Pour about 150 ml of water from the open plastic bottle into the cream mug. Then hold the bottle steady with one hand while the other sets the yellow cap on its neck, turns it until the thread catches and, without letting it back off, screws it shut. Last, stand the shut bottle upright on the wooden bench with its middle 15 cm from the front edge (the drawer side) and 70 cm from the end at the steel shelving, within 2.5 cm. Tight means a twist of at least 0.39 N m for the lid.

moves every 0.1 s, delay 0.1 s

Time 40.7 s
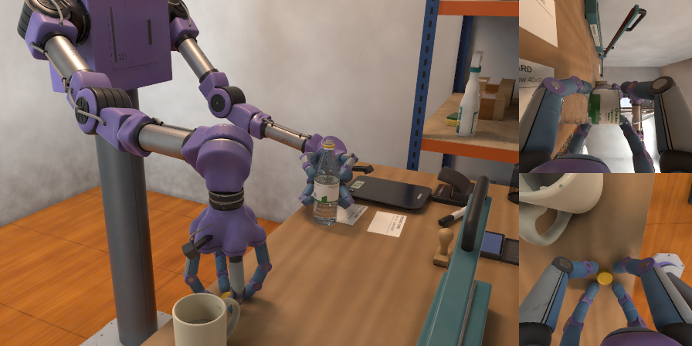C520 R483629435500600500470500596043t500469679i531500678m500532679r469500678 L538612521484501401570429488080t500551678i549502677m498451677r450498677

Rt500505500i496500500m500495500r504500500
Rt500505500i495500500m500495500r504500500
Rt500505500m500495500r504500500 Lm507515495r515508495
Rt500505500i495500500m500495500r504500500
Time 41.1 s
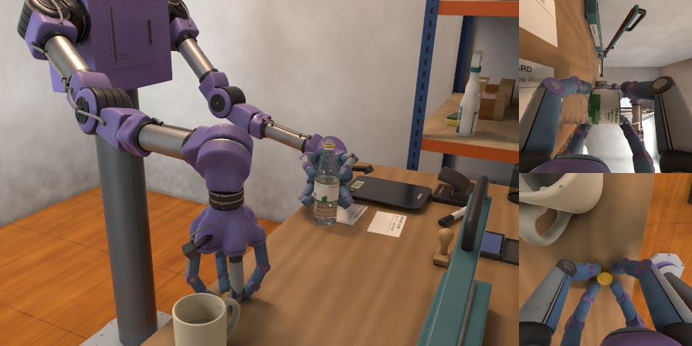C520 R482629435500600500470500596032t500475679i527500679m500526679r473500679 L538612521484501401570429488080t500551678i549502677m498451677r450499677

Rt500499500i495500500m500499500r505500500
Rt500499499i495500500m500500499r499500500
Rt500502499i499500500m500497499r502500499 Li485493495r515509495
Rt500507498i495500497m500492497r507500497
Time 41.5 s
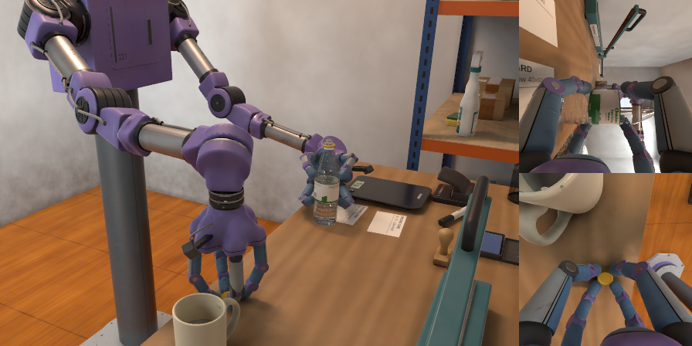C520 R483629435500600500470500596030t500475679i523500679m500525679r474500679 L538612521484501401570429488080t500551678i549502677m498451677r451499677

Rt500510496i490500494m500487494r512500494
Rt500508497i491500495m500488495r511500495 Lm508514496r515510495
hold
Rr509500496
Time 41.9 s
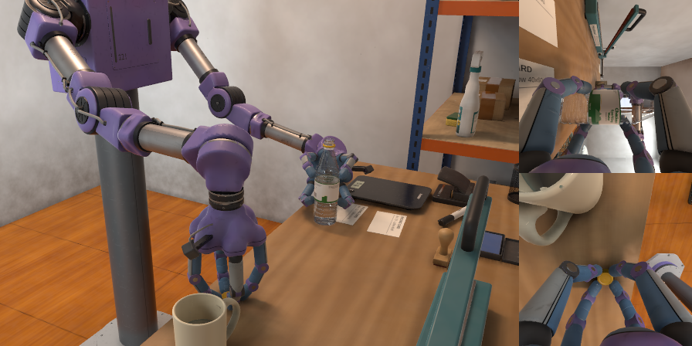C520 R482629435500600500470500596026t500478679i522500678m500524679r476500679 L538612522484501401569429488080t500551678i549502677m498451677r451499677

hold
hold
hold
Li485492495m509514496r515511495
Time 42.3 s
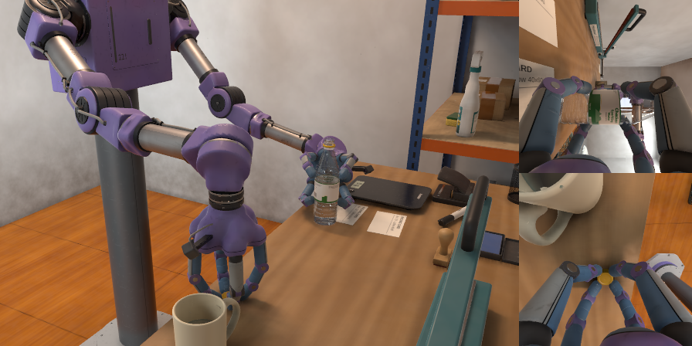C520 R482629435500600500470500596026t500478679i522500678m500524679r476500679 L538612522484501401569429488080t500551678i549502677m498451677r451499677

hold
hold
R502496501500499500500
R503490503500498500500
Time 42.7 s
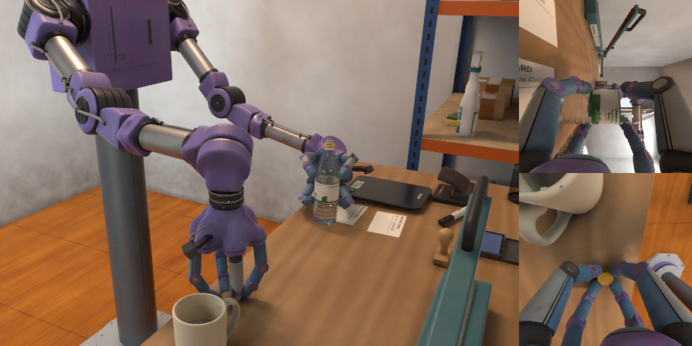C520 R482629435500600500470500596026t500478679i522500678m500524679r476500679 L538612522484501401569429488080t500551678i549502677m499451677r451500677

R509481509500494500500 Lt500487496i485491495m510514496r515512495
R516476516501489501500
R522474522501485501500t500508496m500488494r510500495
R523476525501482501500t500509495m500487493r511500495
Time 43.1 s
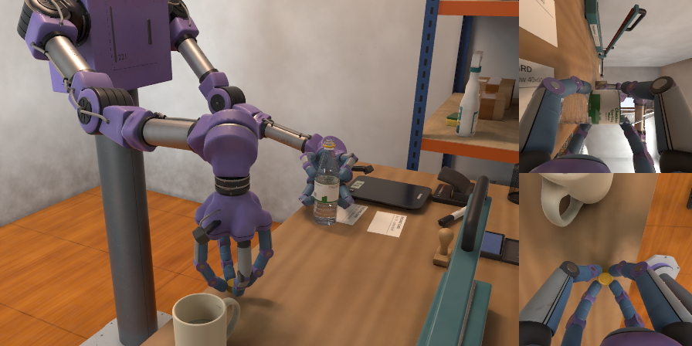C520 R486622439500600500462500593026t500478679i522500678m500524679r476500679 L538612521484501401569429488080t500551678i549502677m499451677r451500677

R524479527502481501500i491501496m500486493
R524479527502482501500t500510495i490501495m500485492r513500494
R524479527501482501500i489501495
R523479527501482501500 Lm511514496
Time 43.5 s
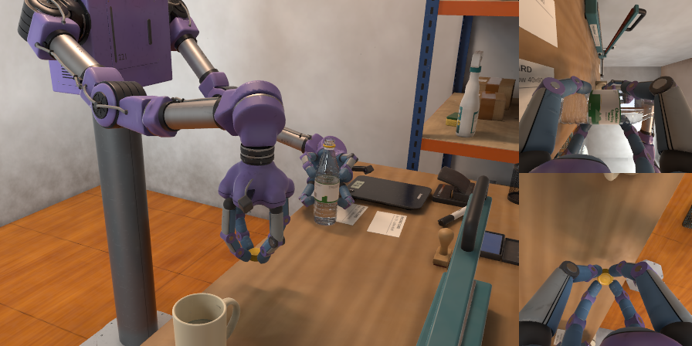C520 R496613450498600502439498579026t500478679i522500678m500523679r476500679 L538612521484501401569429488080t500551678i549501677m499451677r451500677

R523478527501482501500
R522479528501482501500i489500494
R522479529501482500500
R522478529501482500500
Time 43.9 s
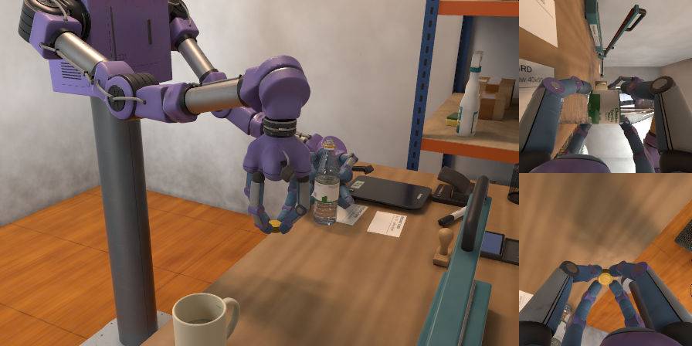C520 R505604462496600502420496560025t500478679i522500678m500523679r476500679 L538612521484501401569429488080t500551678i549501677m499451677r451500677

R522478529501482500500
R522478529501482500500
R520479529501481500500 Li484490495m512514496r514512496
R520478529500481500500
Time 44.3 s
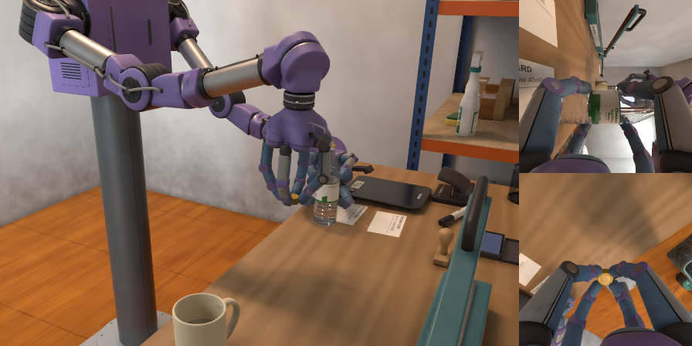C520 R514594475496600502407496537025t500478679i522500678m500523679r476500679 L538612522484501401569429488080t500551678i549501677m499451677r451500677

R520478530500482500500
R520477531501482499500t500511494i490500495m500484492r513501494
R518478531501482499500
R518478530500482499500
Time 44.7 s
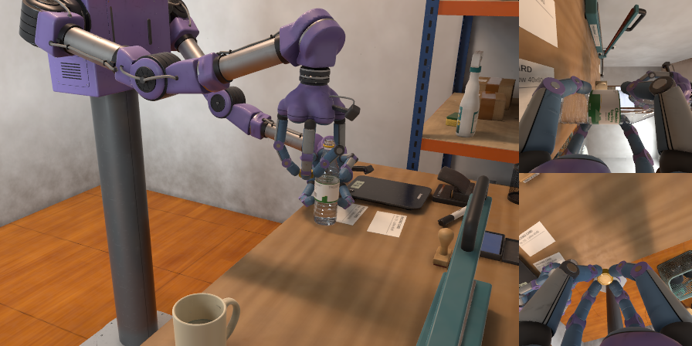C520 R523585487496600501401496510025t500478679i522500678m500523679r476500679 L538612522484501401569429488080t500551678i549501677m499451678r451500678

R518478531500482499500
R518477532500482499500
R517477532500482499500
R517479533500482499500
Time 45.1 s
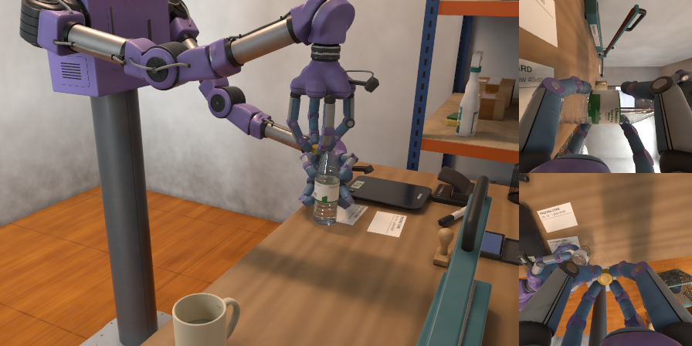C520 R531574502498600500402498480025t500478678i522500678m501523679r476501679 L538612521484501401569429488080t500551678i549501677m499451678r451500678

R516483533500483499500
R514488532501485499500
R510493526501489499500
R506497518501493499500
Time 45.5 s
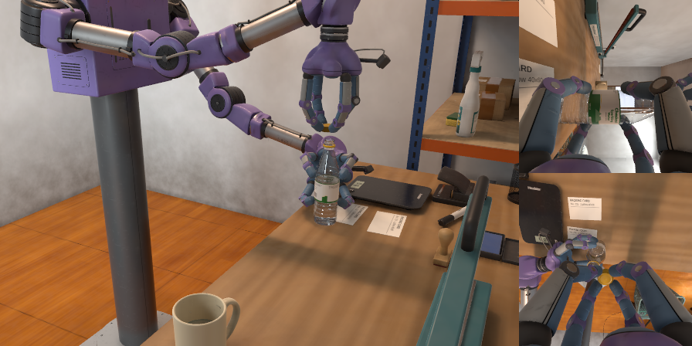C520 R537568516499600500410499457025t500478678i522500678m501523679r476501679 L538612522484501401569429488080t500551678i549501677m499451678r451500678

R503499510500496499500t501510495i490501496r512499494
hold
Lm513514495r514512495
hold
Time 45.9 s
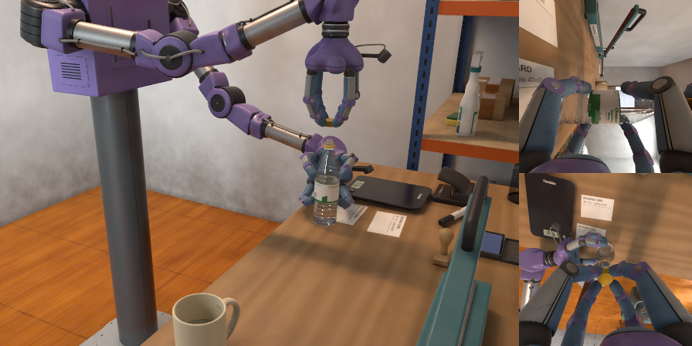C520 R538567520500600500412500453025t500478679i522500679m501523679r476500679 L538612522484501401569429488080t500551678i549501677m499451678r451500678

hold
hold
R500503500
R500505500
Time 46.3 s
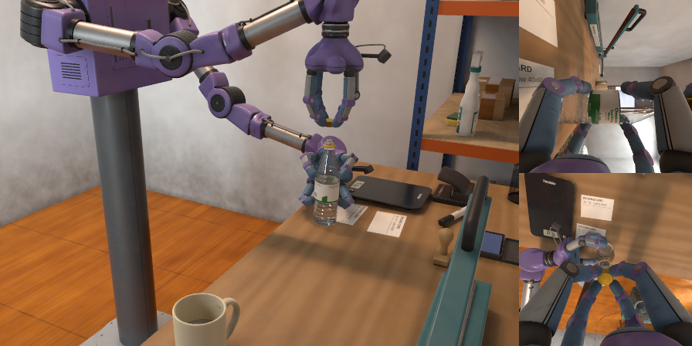C520 R538567520500600500412500453025t500478679i522500679m501523679r476500679 L538612522484501401569429488080t500551678i549501677m499451678r451500677

R500506501
R500506501
R500506500
R500506500
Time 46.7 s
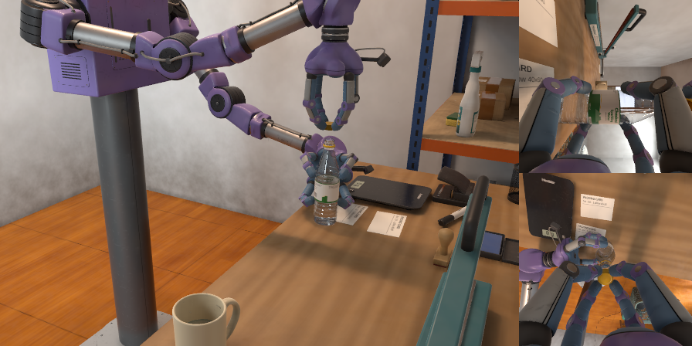C520 R538569520500600500412500453025t500478679i522500679m501523679r476500679 L538612522484501401570429488080t500551678i549501677m499451678r451500677

R500506500 Li484489495
R500506500t501511494i490501495m499483491r512500494
R500506500
R500506500
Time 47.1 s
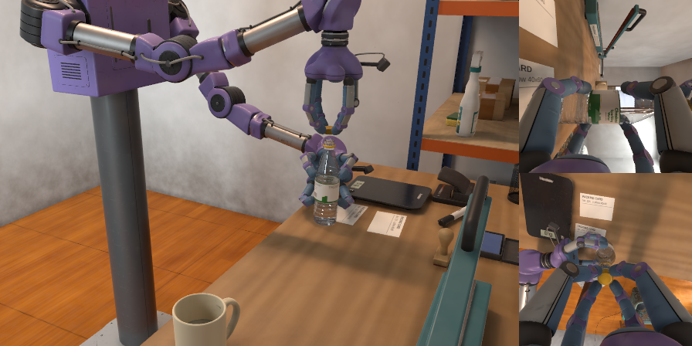C520 R538572520500600500412500453025t500478679i522501679m501523679r476500679 L538612522484501401569429488080t500551678i549501678m499451678r451500677

R500506500
R500506500
R500506500t501511495
R500506500t501511495
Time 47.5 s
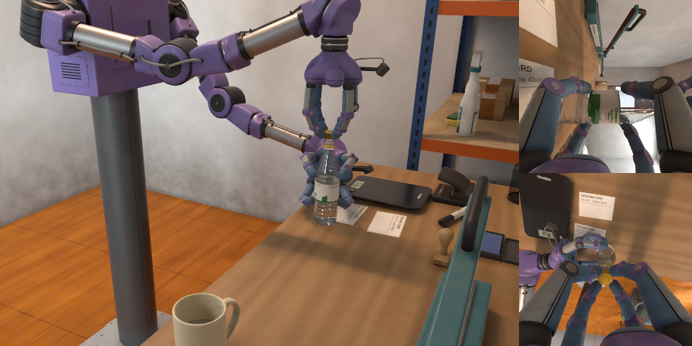C520 R538575520500600500412500453025t500478678i522501679m501523679r476500679 L538612522484501401569429488080t500551678i549501678m499451678r451500677

R500506500t501511495
R500506500t501511494
R500506500t501511494
R500505500t501511494r511501495
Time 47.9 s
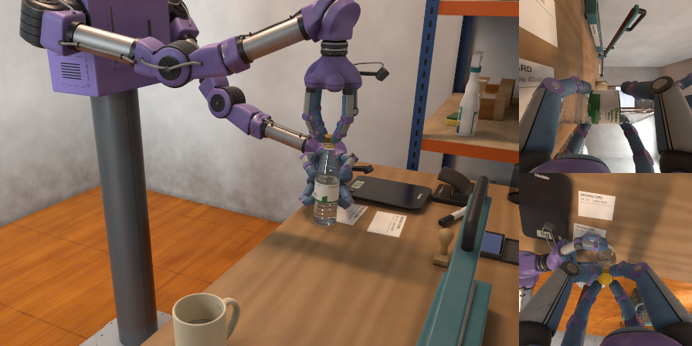C520 R538577520500600500412500453025t500478679i522501679m500523679r476500679 L538612522484501401569429488080t500551678i549502678m500451678r451500677

R500500500t501511494
Rt501511494
Rt501511494r511500495
Rt501511494 Li484488495
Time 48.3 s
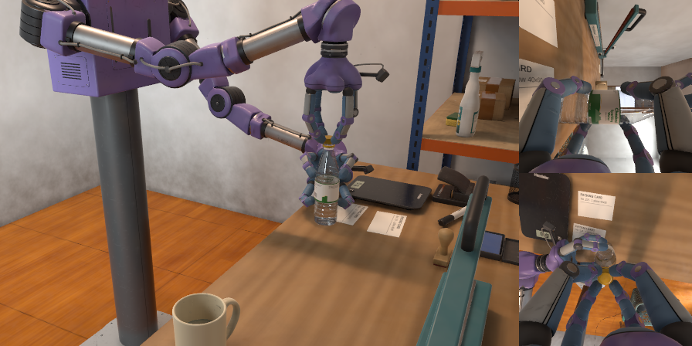C520 R538577520500600500412500453025t500478679i522501679m500523679r476501679 L538612522484501401569429488080t500551678i549502678m500451678r451500677

Rt501511494
Rt501511494
R500500500500501500500t501513494i488500494m499481490r513500494
R500501500500512500500t501518490i481500489m499474485r521500489
